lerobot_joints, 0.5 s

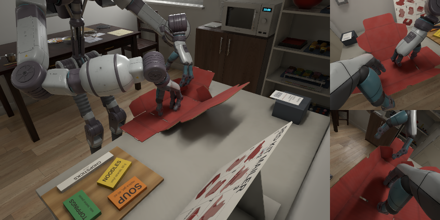R joints 67 30 -56 89 77 -77 -46, 685 -41 27, -1 -11 -99, -1 99 -11, 61, tips 22 17 153, 30 99 154, 7 99 154. L joints 48 38 -34 120 47 -90 57, 598 108 101, -26 -31 -91, -96 1 27, 92, tips 21 -2 153, 30 -115 155, 6 -114 154. Torso joints 516. Base. Camera 1247 -659 565, -57 61 -54, 74 67 -2
{"right_j1.pos": 67.1, "right_j2.pos": 29.9, "right_j3.pos": -55.5, "right_j4.pos": 88.9, "right_j5.pos": 77.4, "right_j6.pos": -77.2, "right_j7.pos": -45.7, "right_grip.pos": 52, "right_thumb_x.pos": 21.8, "right_thumb_y.pos": 17.1, "right_thumb_z.pos": 153.4, "right_index_x.pos": 30.0, "right_index_y.pos": 98.7, "right_index_z.pos": 154.5, "right_middle_x.pos": 6.6, "right_middle_y.pos": 99.0, "right_middle_z.pos": 154.3, "left_j1.pos": 47.8, "left_j2.pos": 38.5, "left_j3.pos": -34.5, "left_j4.pos": 119.8, "left_j5.pos": 46.9, "left_j6.pos": -89.8, "left_j7.pos": 56.6, "left_grip.pos": 78, "left_thumb_x.pos": 21.5, "left_thumb_y.pos": -1.6, "left_thumb_z.pos": 153.0, "left_index_x.pos": 30.3, "left_index_y.pos": -114.6, "left_index_z.pos": 154.9, "left_middle_x.pos": 5.6, "left_middle_y.pos": -114.4, "left_middle_z.pos": 154.4, "t1.pos": 516.3, "forward.pos": 0.0, "left.pos": 0.0, "turn_left.pos": 0.0}

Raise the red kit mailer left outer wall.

{"right_j1.pos": 67.2, "right_j2.pos": 29.5, "right_j3.pos": -56.9, "right_j4.pos": 88.3, "right_j5.pos": 75.2, "right_j6.pos": -77.3, "right_j7.pos": -45.0, "right_grip.pos": 57, "right_thumb_x.pos": 21.7, "right_thumb_y.pos": 17.4, "right_thumb_z.pos": 153.4, "right_index_x.pos": 30.6, "right_index_y.pos": 111.3, "right_index_z.pos": 155.0, "right_middle_x.pos": 5.9, "right_middle_y.pos": 99.1, "right_middle_z.pos": 154.6, "left_j1.pos": 48.0, "left_j2.pos": 33.7, "left_j3.pos": -38.4, "left_j4.pos": 113.0, "left_j5.pos": 41.8, "left_j6.pos": -86.1, "left_j7.pos": 55.0, "left_grip.pos": 78, "left_thumb_x.pos": 21.5, "left_thumb_y.pos": -1.4, "left_thumb_z.pos": 153.0, "left_index_x.pos": 30.2, "left_index_y.pos": -114.8, "left_index_z.pos": 154.9, "left_middle_x.pos": 5.6, "left_middle_y.pos": -114.3, "left_middle_z.pos": 154.4, "t1.pos": 515.1, "forward.pos": 0.0, "left.pos": 0.0, "turn_left.pos": 0.0}
